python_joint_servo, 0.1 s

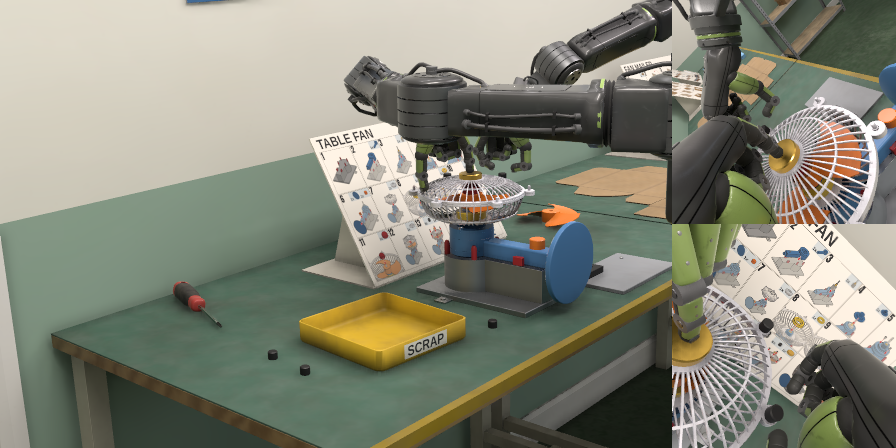R joints 112 33 -114 110 66 -64 83, 516 -103 192, 0 0 -100, 100 3 0, 21, tips 17 22 106, 17 72 107, 6 43 74, -10 40 66, -22 39 60. L joints 91 24 -89 60 136 -78 -77, 530 48 215, -5 -18 -98, 32 93 -19, 55, tips 15 1 125, 15 -94 125, 7 -44 74, -10 -40 66, -22 -39 59. Torso joints 414. Base. Camera -455 1348 557, 67 -70 -25, -73 -68 -5
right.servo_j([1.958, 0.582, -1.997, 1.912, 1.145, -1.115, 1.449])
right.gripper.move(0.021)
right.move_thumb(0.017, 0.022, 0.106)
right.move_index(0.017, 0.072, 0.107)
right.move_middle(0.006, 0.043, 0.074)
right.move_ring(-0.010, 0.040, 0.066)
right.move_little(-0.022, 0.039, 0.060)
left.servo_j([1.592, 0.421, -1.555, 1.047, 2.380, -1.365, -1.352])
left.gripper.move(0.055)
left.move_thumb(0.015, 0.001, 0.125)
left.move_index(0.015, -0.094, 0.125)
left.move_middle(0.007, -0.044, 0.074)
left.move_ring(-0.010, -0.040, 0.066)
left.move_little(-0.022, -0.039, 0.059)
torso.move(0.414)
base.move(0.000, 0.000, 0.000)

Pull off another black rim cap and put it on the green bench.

right.servo_j([1.928, 0.574, -2.006, 1.910, 1.109, -1.112, 1.479])
right.gripper.move(0.015)
right.move_thumb(0.017, 0.026, 0.106)
right.move_index(0.017, 0.067, 0.107)
right.move_middle(0.006, 0.043, 0.075)
right.move_little(-0.021, 0.039, 0.060)
left.servo_j([1.592, 0.414, -1.578, 1.051, 2.349, -1.357, -1.346])
left.gripper.move(0.040)
left.move_thumb(0.015, 0.001, 0.124)
left.move_index(0.016, -0.078, 0.126)
left.move_ring(-0.010, -0.040, 0.065)
left.move_little(-0.021, -0.039, 0.059)
